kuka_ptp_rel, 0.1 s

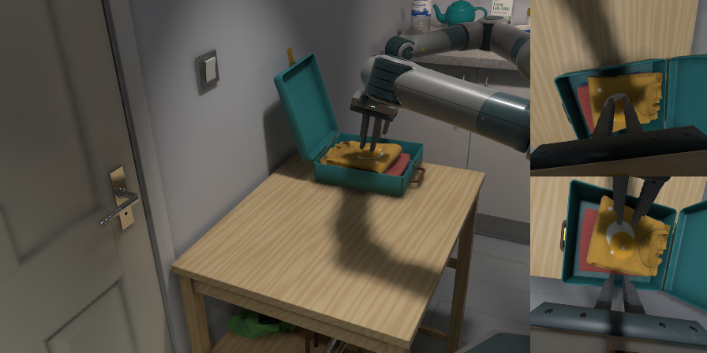R joints 81 79 -82 119 -95 79 -37, 515 -440 123, 19 8 -98, 96 -22 17, 19. L joints 101 -21 -106 70 99 -66 -14, 543 -310 122, 14 -16 -98, 96 -22 17, 20. Torso joints 633. Base. Camera 401 1249 858, 26 -84 -47, -96 -26 -7

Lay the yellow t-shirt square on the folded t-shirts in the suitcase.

R: PTP_REL {A1 -0.11, A2 0.43, A3 0.04, A4 1.10, A5 -0.58, A6 -0.39, A7 1.22}
R: GRIP(25.9)
L: PTP_REL {A1 0.36, A2 0.30, A3 -0.11, A4 1.27, A5 -0.47, A6 0.27, A7 0.52}
L: GRIP(26.0)
